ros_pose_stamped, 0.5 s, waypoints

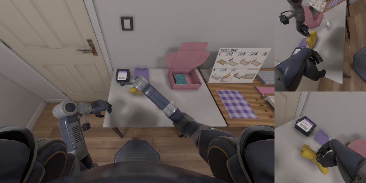R 522 -6 914, 5 0 -100, 100 -1 5, 0, tips 16 42 123, 23 55 125, 6 53 124, -10 43 56, -22 42 51. L 321 199 912, 0 0 -100, -64 77 0, 30, tips 15 -24 124, 21 -69 125, 4 -70 125, -13 -69 121, -28 -72 110. Base. Head 0 56. Camera 104 1 1486, 56 0 -83, 0 -100 0
right_pose: {position: {x: 0.5222, y: -0.0058, z: 0.9136}, orientation: {x: 0.709, y: 0.705, z: 0.015, w: 0.017}}
right_gripper: {position: 0.0000}
right_thumb: {thumb_x: 0.0161, thumb_y: 0.0420, thumb_z: 0.1232}
right_index: {index_x: 0.0233, index_y: 0.0550, index_z: 0.1251}
right_middle: {middle_x: 0.0056, middle_y: 0.0528, middle_z: 0.1244}
right_ring: {ring_x: -0.0099, ring_y: 0.0434, ring_z: 0.0557}
right_little: {little_x: -0.0218, little_y: 0.0418, little_z: 0.0509}
left_pose: {position: {x: 0.3205, y: 0.1993, z: 0.9122}, orientation: {x: 0.340, y: -0.941, z: -0.001, w: 0.002}}
left_gripper: {position: 0.0302}
left_thumb: {thumb_x: 0.0148, thumb_y: -0.0241, thumb_z: 0.1239}
left_index: {index_x: 0.0212, index_y: -0.0689, index_z: 0.1252}
left_middle: {middle_x: 0.0037, middle_y: -0.0696, middle_z: 0.1249}
left_ring: {ring_x: -0.0126, ring_y: -0.0694, ring_z: 0.1213}
left_little: {little_x: -0.0279, little_y: -0.0718, little_z: 0.1095}
base: {forward: 0.0000, left: 0.0000, turn_left: 0.000}
head: {pan: 0.000, tilt: 0.978}

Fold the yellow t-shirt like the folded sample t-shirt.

right_pose: {position: {x: 0.5376, y: -0.0059, z: 0.9492}, orientation: {x: 0.709, y: 0.705, z: 0.005, w: 0.008}}
right_thumb: {thumb_x: 0.0163, thumb_y: 0.0510, thumb_z: 0.1201}
right_index: {index_x: 0.0221, index_y: 0.0493, index_z: 0.1231}
right_middle: {middle_x: 0.0055, middle_y: 0.0491, middle_z: 0.1227}
right_ring: {ring_x: -0.0101, ring_y: 0.0429, ring_z: 0.0562}
right_little: {little_x: -0.0212, little_y: 0.0411, little_z: 0.0513}
left_pose: {position: {x: 0.3204, y: 0.1993, z: 0.9120}, orientation: {x: 0.340, y: -0.941, z: -0.001, w: 0.002}}
left_gripper: {position: 0.0303}
left_thumb: {thumb_x: 0.0149, thumb_y: -0.0238, thumb_z: 0.1239}
left_index: {index_x: 0.0212, index_y: -0.0683, index_z: 0.1251}
left_middle: {middle_x: 0.0037, middle_y: -0.0691, middle_z: 0.1249}
left_ring: {ring_x: -0.0126, ring_y: -0.0691, ring_z: 0.1213}
left_little: {little_x: -0.0279, little_y: -0.0712, little_z: 0.1095}
base: {forward: 0.0000, left: -0.0001, turn_left: 0.000}
